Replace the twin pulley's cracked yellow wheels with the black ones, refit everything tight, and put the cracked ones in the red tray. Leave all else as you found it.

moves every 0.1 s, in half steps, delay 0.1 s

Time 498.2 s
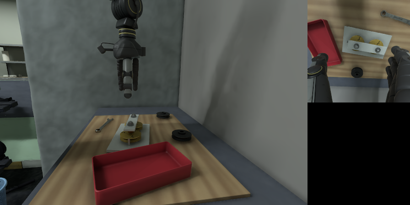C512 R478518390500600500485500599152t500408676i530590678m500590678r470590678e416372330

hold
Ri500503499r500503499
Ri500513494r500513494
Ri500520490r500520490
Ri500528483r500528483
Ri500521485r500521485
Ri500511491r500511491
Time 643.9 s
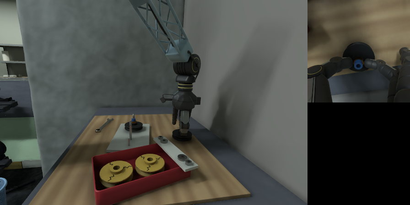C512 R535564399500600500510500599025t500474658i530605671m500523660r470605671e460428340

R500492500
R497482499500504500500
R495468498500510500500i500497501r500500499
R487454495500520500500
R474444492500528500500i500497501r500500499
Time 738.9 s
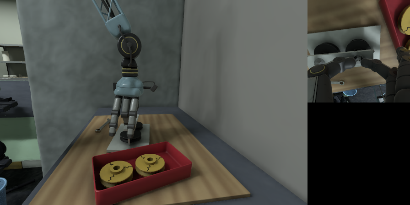C512 R481551387500600500487500401011t500480659i530600675m500515662r470603673e415386375

Rt500495499i500508495m500507499r500507496
Rt500497499i500516490m500505499r500514491
Ri500516489m500503499r500513491
Ri500512491r500512490
Ri500508493r500509493
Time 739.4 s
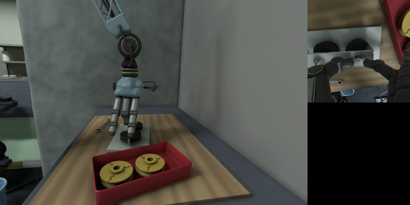C512 R481551387500600500489500401021t500477658i530615665m500521660r470618663e415386375

R500496500500498500500i500510491r500507494
R501486502500494500500t500501500
R500474513500488500500i500508493
R498468534500482500500i500505496
R497472556500476500500i500505496
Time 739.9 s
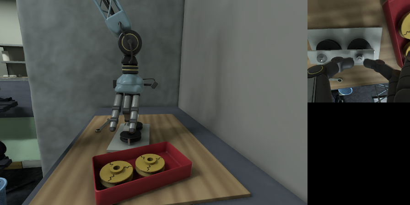C512 R481547389500600500495500400020t500477658i530622659m500521660r470625657e414385375

R499484580500472500500i500501499
R499496589500468500500
R499506584500470500500i500501499
R497510570500476500500
R498508547502484499500
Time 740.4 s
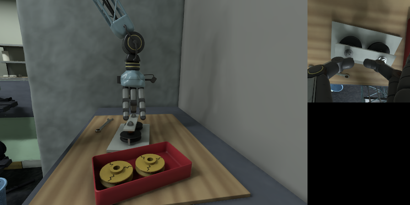C512 R481545410500600499521499402020t500477658i530623659m500521660r470625657e411387382

R498506529502484499500
R501502513502474499500
R502500504500454500500
R502500499500424500500
R500500500501400502500
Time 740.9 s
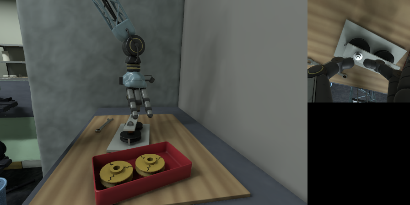C512 R481546414500600499553499415020t500477658i530623659m500521660r470625657e414388380

R501500502501388502500
R501498502500386500500
R498498501502386499500
R500500500500386500500e538502445
R499500498500388500500
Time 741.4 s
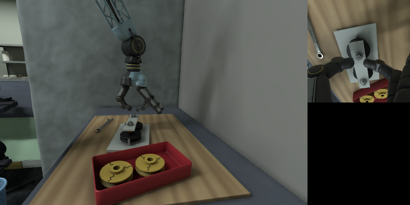C512 R481546414501600500600499498020t500477658i530623658m500521660r470625657e422388368

R500500500501390502500
R498500501501412502500
R500500500500442500500
R498500501500472500500
hold
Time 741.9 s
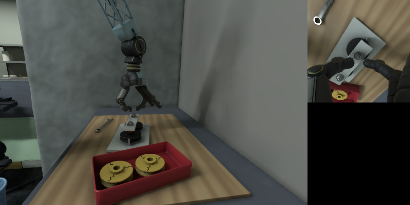C512 R480546414500600500580500559020t500477658i530623658m500521660r470625657e428389360

hold
hold
R500500500500500500500
R500504500
R500512500500498500500
R500520500500496500500
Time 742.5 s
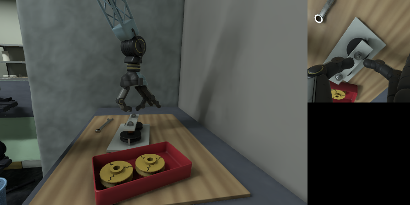C512 R481547414500600500580500560020t500477658i530623658m500521660r470625657e428390360

R500522500
R500518500
R500510500
hold
hold
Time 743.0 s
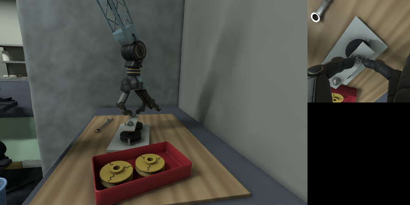C512 R481551414500600500579500561020t500477658i530623658m500521660r470625657e430392361

Rt500503500m500496500
Rt500505500m500495500
Rm500495500
Rt500504500m500495500
Rt500503500m500495500
Rt500498500m500495500
